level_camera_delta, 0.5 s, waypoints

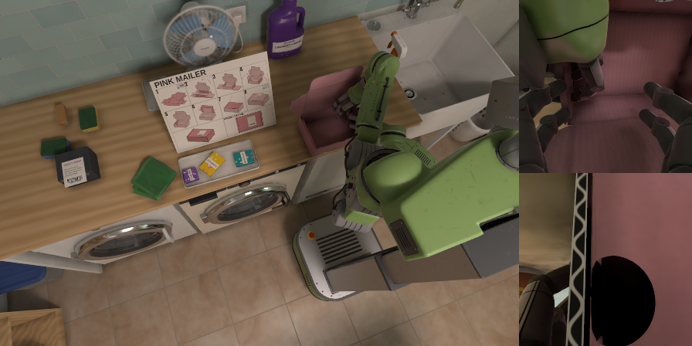R 413 1088 689, -27 62 73, -94 -1 -33, 7, tips 18 -12 144, 18 11 144, -18 10 145, -18 -11 144. L 368 1027 670, -17 99 -1, -93 -17 -33, 84, tips 18 50 147, 18 -50 146, -18 -50 146, -18 50 147. Base. Camera 2021, 2 93 36, 100 -2 0

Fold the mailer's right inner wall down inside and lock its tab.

R503507500501500500496t500501499i500498500m500491496r500504499 L496518496500501503501t500500500i500501502m500500500r500500500 B500500500
